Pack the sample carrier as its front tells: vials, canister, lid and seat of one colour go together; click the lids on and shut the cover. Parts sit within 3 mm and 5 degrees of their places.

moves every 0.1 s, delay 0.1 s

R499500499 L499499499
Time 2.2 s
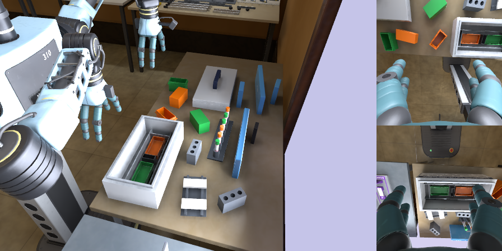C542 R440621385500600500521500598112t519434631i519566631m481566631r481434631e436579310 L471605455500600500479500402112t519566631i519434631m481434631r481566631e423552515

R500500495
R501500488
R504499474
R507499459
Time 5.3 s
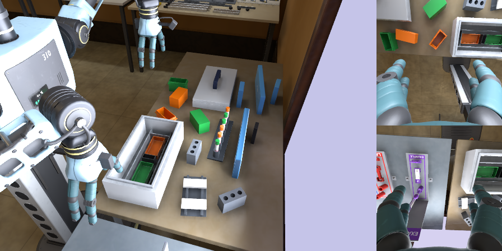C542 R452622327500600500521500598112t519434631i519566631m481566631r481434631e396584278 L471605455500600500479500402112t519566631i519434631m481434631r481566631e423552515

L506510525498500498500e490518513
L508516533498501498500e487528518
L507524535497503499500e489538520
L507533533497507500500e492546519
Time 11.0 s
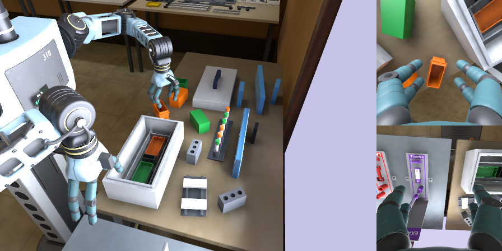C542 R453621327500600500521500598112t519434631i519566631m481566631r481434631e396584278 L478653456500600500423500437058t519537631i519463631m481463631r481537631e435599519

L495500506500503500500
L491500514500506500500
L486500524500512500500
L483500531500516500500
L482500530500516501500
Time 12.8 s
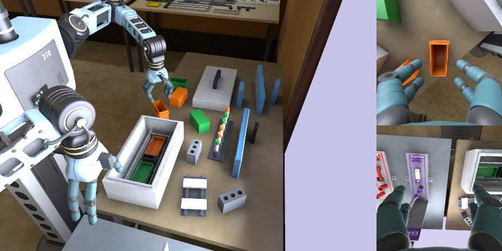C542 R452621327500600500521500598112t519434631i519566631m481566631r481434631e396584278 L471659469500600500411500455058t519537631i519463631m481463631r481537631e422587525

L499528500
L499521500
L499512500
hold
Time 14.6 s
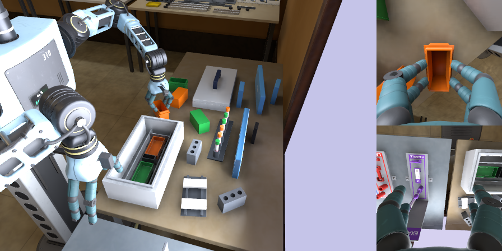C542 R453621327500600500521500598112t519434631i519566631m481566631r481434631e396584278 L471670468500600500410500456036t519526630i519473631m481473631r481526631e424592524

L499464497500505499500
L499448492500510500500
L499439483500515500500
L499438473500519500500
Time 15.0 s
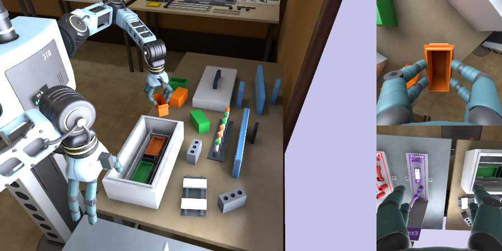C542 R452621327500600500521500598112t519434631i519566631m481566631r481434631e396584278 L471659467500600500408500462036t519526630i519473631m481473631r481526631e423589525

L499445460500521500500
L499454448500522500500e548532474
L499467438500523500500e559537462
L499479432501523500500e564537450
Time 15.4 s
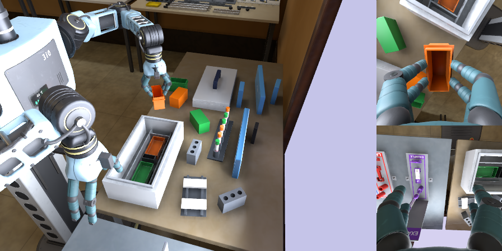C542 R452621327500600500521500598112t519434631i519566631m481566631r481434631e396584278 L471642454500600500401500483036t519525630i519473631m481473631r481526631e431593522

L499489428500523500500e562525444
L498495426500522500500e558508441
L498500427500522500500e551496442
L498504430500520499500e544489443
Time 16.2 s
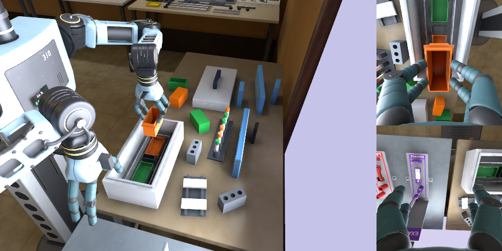C542 R453622327500600500521500598112t519434631i519566631m481566631r481434631e396584278 L471641414500600501403500524036t519525630i519473631m481473631r481526631e462599489

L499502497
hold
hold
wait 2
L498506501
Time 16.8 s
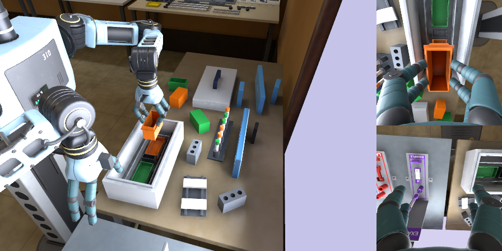C542 R452621327500600500521500598112t519434631i519566631m481566631r481434631e396584278 L471642412500600500403500525036t519525630i519473631m481473631r481526631e463599487

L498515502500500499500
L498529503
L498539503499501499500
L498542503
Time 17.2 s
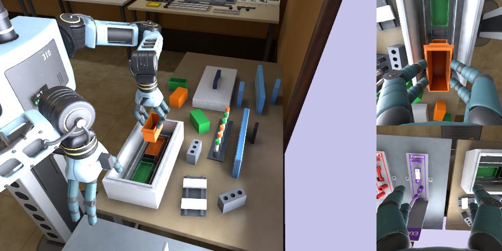C542 R452621327500600500521500598112t519434631i519566631m481566631r481434631e396584278 L471646412500600500403500525036t519525630i519473631m481473631r481526631e463601488

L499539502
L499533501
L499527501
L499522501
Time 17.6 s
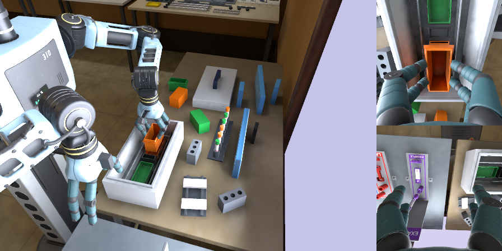C542 R452621327500600500521500598112t519434631i519566631m481566631r481434631e396584278 L471659413501600500403501525036t519525630i519473631m481473631r481526631e461606489

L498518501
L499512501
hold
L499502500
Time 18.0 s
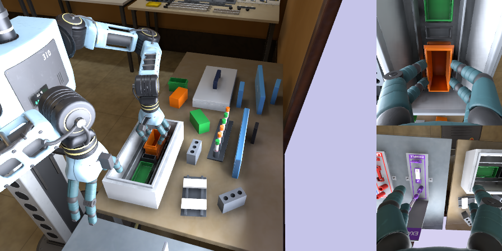C542 R452621327500600500521500598112t519434631i519566631m481566631r481434631e396584278 L471665413501600500403501525036t519525630i519473631m481473631r481526631e460608489

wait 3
Lt500493499i500513497m500512497r500488497
Lt500501500i500501500m500501500r500501500
Lt500502500i500498500m500498500r500502500
Lt500504500i500496500m500496500r500504500
Lt500506500i500494500m500494500r500506500
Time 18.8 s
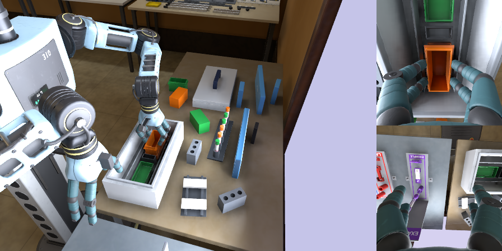C542 R452621327500600500521500598112t519434631i519566631m481566631r481434631e396584278 L471666413501600500403501525039t519527630i519472631m481472631r481528631e460608489

Lm500494500r500506500
Lm500496500r500504500
hold
Lt500501501
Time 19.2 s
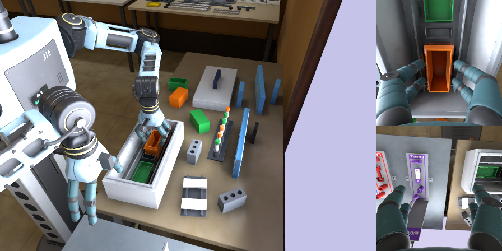C542 R452621327500600500521500598112t519434631i519566631m481566631r481434631e396584278 L471666413501600500403501525051t519533630i519466631m481466631r481533631e460608489

hold
L499495501
L499489501
L501479499500495500500
L505468495500487500500
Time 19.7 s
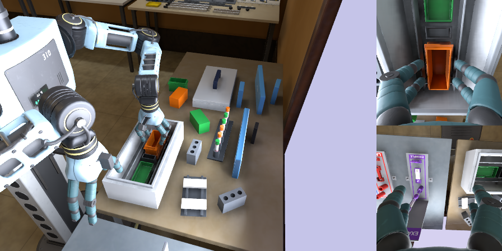C542 R452621327500600500521500598112t519434631i519566631m481566631r481434631e396584278 L470664413501600500403501525052t519534631i519466631m481466631r481533631e460608489

L510464489500477500500
L516466483500469500500
L521474477500463500500
L525481473500460500500
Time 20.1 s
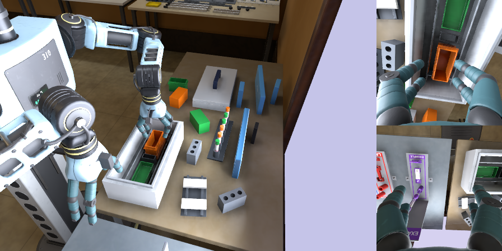C542 R452621327500600500521500598112t519434631i519566631m481566631r481434631e396584278 L474653409501600500400501500052t519534631i519466631m481466631r481533631e462605486

L527488470500459500500
L528493469500459500500
L528496469500459500500
L529498469500459499500
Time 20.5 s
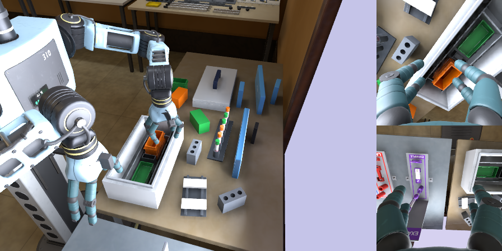C542 R452621327500600500521500598112t519434631i519566631m481566631r481434631e396584278 L483650400500600501410500456052t519534631i519466631m481466631r481533631e466604475

L529499469500459499500
L530500469500459499500
L529501469499459499500
L529501469499459499500
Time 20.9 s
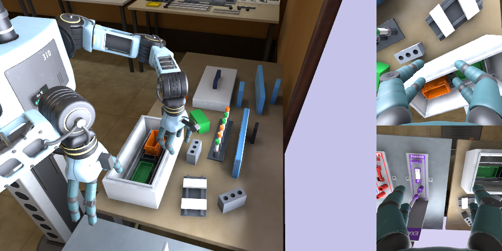C542 R452621327500600500521500598112t519434631i519566631m481566631r481434631e396584278 L493649389499600501438500421052t519534631i519466631m481466631r481533631e468604462

L529502469499460498500
L530504469500461498500
L527507472500467499500
L522509477500476499500
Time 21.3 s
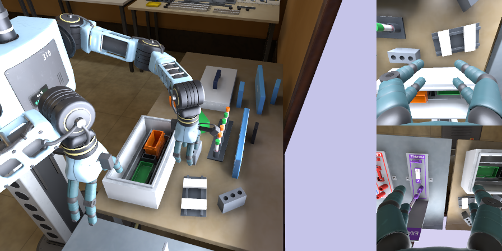C542 R452621327500600500521500598112t519434631i519566631m481566631r481434631e396584278 L502650379499600501478501402052t519534631i519466631m481466631r481533631e468602449

L515509485
L508507493499494498500
hold
hold
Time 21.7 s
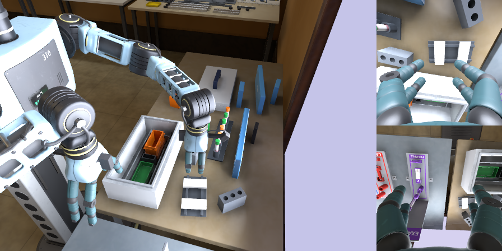C542 R452622326500600500521500598112t519434631i519566631m481566631r481434631e396584278 L507653374499600501494501400052t519534631i519466631m481466631r481533631e465600438

hold
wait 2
L499499501
L499500501t500499500i500501500m500501500
L499504501t500495499i500507499m500507499r500493499
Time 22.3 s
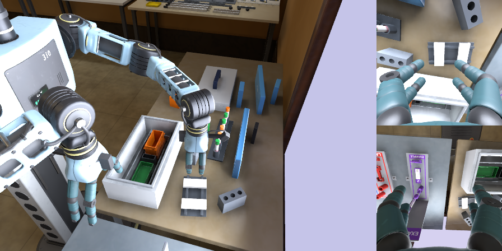C542 R452622327500600500521500598112t519434631i519566631m481566631r481434631e396584278 L507653374500600500494500400052t519534631i519466631m481466631r481533631e465600438

L499511501t500497500i500503500m500503500r500498500
L498522501t500493499i500510499m500510499r500490499
L498533501t500500501i500499501m500499501r500501501
L498542501t500501500i500498500
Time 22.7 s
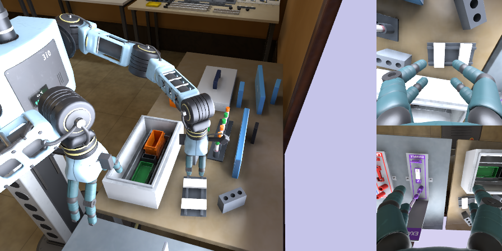C542 R452622327500600500521500598112t519434631i519566631m481566631r481434631e396584278 L507658374500600500494500400040t519529631i519472631m481472630r481528630e465601438

L499547502
L499545502i500498500m500498500
L499540502
L498531501
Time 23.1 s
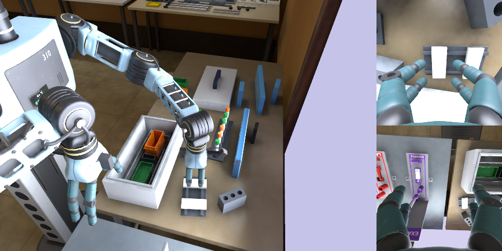C542 R452622327500600500521500598112t519434631i519566631m481566631r481434631e396584278 L507672374499600500494500400045t519531631i519469631m481469631r481531631e463607435

L498522501
L499512501
L499506501
hold
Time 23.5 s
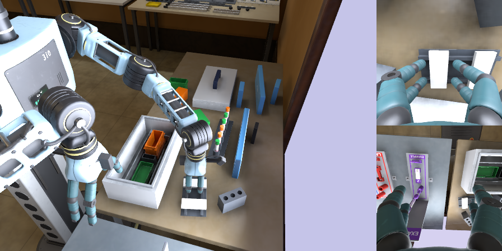C542 R452621327500600500521500598112t519434631i519566631m481566631r481434631e396584278 L507679374500600500494500400045t519531631i519469631m481469631r481531631e460609433

hold
hold
Lt500494500i500506500m500506500r500494500
Lt500488500i500512500m500512500r500488500
L500501503
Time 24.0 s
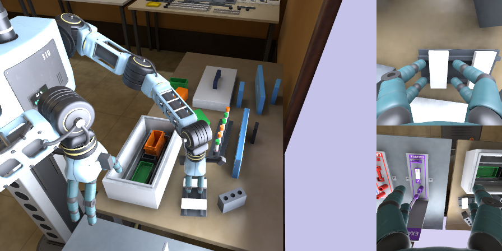C542 R452621327500600500521500598112t519434631i519566631m481566631r481434631e396584278 L507679374500600500494500400045t519530631i519469631m481469631r481530631e460609432

Lt500496500i500506500m500505500r500495500
Lt500498499i500506499m500505499r500495499
Lt500494498i500510497m500509497r500490497
Lt500492497i500513496m500512496r500487496
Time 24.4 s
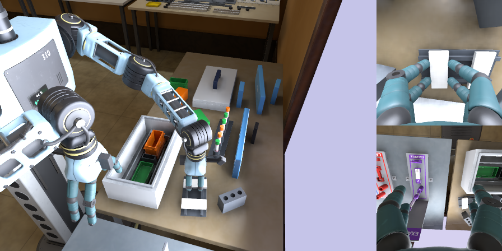C542 R452621327500600500521500598112t519434631i519566631m481566631r481434631e396584278 L507679374500600500494500400029t519522631i519477631m481478631r481523631e460609433

L499500502
L499493502
L498482502500498500500
L496464504500489500500
L492449507500479500500
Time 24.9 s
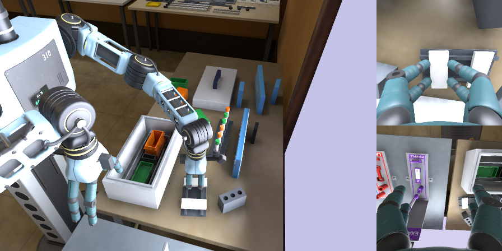C542 R453622327500600500521500598112t519434631i519566631m481566631r481434631e396584278 L507676374500600500496500400028t519521630i519477631m481478631r481522631e461609434

L487442515500469500500e514491532
L480442522500462500500e513494538
L472449531500459500500e510500546
L465458539500457501500e506506550
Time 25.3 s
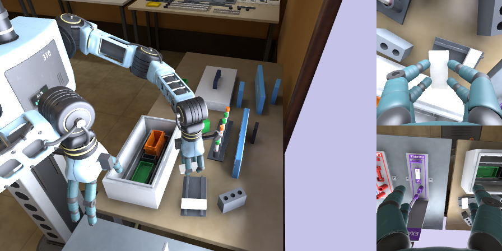C542 R452622327500600500521500598112t519434631i519566631m481566631r481434631e396584278 L503659378500600500528500404028t519521630i519477631m481478631r481522631e465606444

L459471545500457501500e502507555
L455482549500456501500e499504557
L453491551501456501500e497497559
L451497552501457502500e492499559
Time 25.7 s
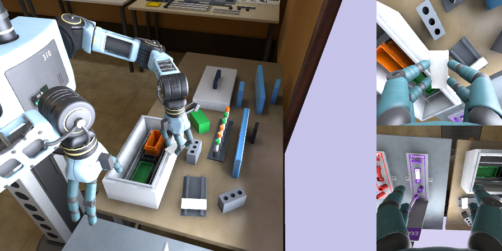C542 R452621327500600500521500598112t519434631i519566631m481566631r481434631e396584278 L491650391501600499569498428028t519521630i519477631m481478631r481522631e467608461

L451502552501458502500e487503555
L453505549501462502500
L461509540501471502500
L472511530501482502500
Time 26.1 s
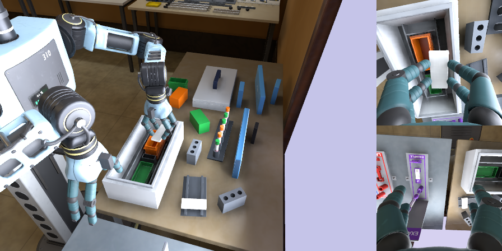C542 R452621327500600500521500598112t519434631i519566631m481566631r481434631e396584278 L476651407501600499593499464028t519521630i519477631m481478631r481522631e463608480

L483509518
L491505509501496501500
hold
hold
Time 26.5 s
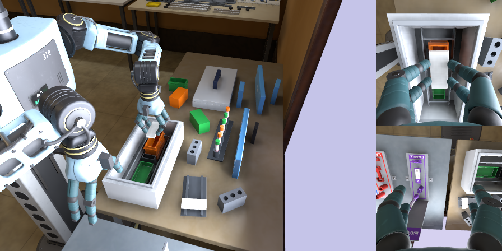C542 R452621327500600500521500598112t519434631i519566631m481566631r481434631e396584278 L471653413500600500597500475028t519521630i519477631m481478631r481522631e460610487

hold
hold
L499505500500501500500
L499511499
L499519499500502500500
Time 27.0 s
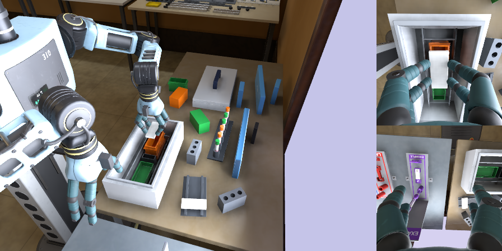C542 R452621327500600500521500598112t519434631i519566631m481566631r481434631e396584278 L471654413500600500597500475028t519521630i519477631m481478631r481522631e460610487

L499524500500502500500
L499523500
L499518501
L498511500
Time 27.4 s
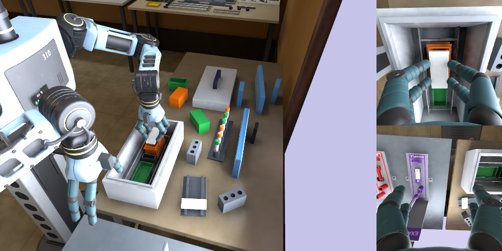C542 R452621327500600500521500598112t519434631i519566631m481566631r481434631e396584278 L471661412500600501596501474028t519521630i519477631m481478631r481522631e459613487

hold
hold
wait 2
Lt500497499i500506498m500506498r500494498
Lt500501500i500501500m500499500r500499500
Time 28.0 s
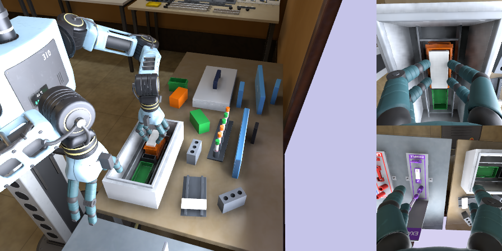C542 R452621327500600500521500598112t519434631i519566631m481566631r481434631e396584278 L470663412500600500596500473028t519521630i519477631m481478631r481522631e458614487

Lt500502500i500498500m500498500r500502500
Lt500504500i500496500m500496500r500504500
Lt500504500i500495500m500496500r500505500
Lm500496500
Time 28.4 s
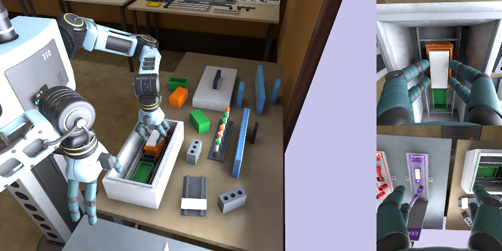C542 R452621327500600500521500598112t519434631i519566631m481566631r481434631e396584278 L470663412500600500596500473034t519525630i519474631m481475631r481525631e458614487

Lt500503500
Lm500498500
Lr500501500
Lt500501501
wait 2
L500492501t500509500i500491500m500491500r500509500
L500483503500501500500
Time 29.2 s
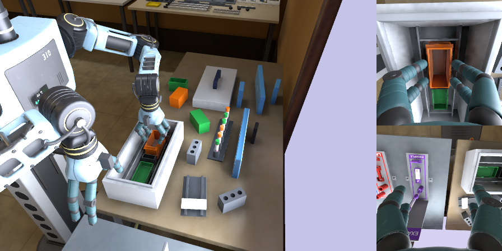C542 R452621327500600500521500598112t519434631i519566631m481566631r481434631e396584278 L470663412500600500596500473041t519529631i519471631m481472631r481528631e458614487

L502471511500504500500
L504463523500508500500
L508466540500515500500
L511475554500522500500
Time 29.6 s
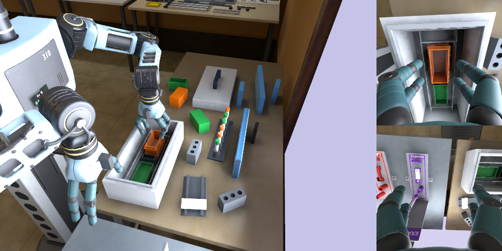C542 R452622327500600500521500598112t519434631i519566631m481566631r481434631e396584278 L471656415500600500595500470058t519537631i519463631m481463631r481536631e458610490

L513486563500527500500
L513493567500529500500
L514497569501530500500
L513499569501530500500
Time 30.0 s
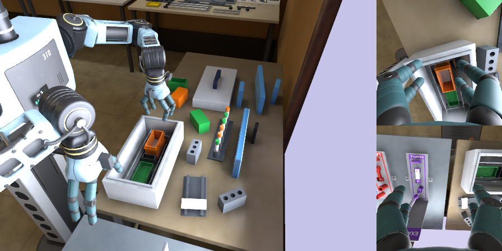C542 R452621327500600500521500598112t519434631i519566631m481566631r481434631e396584278 L475650433500600500584500446058t519537631i519463631m481463631r481537631e450603505

L514499569501530500500
L514499569500530500500
L514499569500530500500
L514500570500531500500
